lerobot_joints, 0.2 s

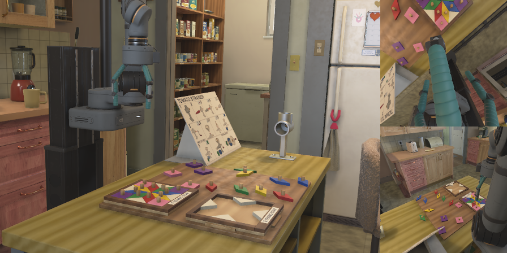R joints 9 45 -3 113 -24 83 -77, 364 -224 1084, 0 0 -100, 0 -100 0, 128. Torso joints 760. Base. Camera 1115 -1396 1256, -42 89 -17, 90 43 3
{"j1.pos": 8.8, "j2.pos": 44.6, "j3.pos": -3.4, "j4.pos": 113.2, "j5.pos": -23.9, "j6.pos": 83.1, "j7.pos": -77.3, "grip.pos": 100, "t1.pos": 759.6, "forward.pos": 0.0, "left.pos": 0.0, "turn_left.pos": 0.0}

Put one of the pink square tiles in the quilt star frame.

{"j1.pos": 8.3, "j2.pos": 45.4, "j3.pos": -2.4, "j4.pos": 115.2, "j5.pos": -20.7, "j6.pos": 80.2, "j7.pos": -74.9, "grip.pos": 69, "t1.pos": 759.6, "forward.pos": 0.0, "left.pos": 0.0, "turn_left.pos": 0.0}
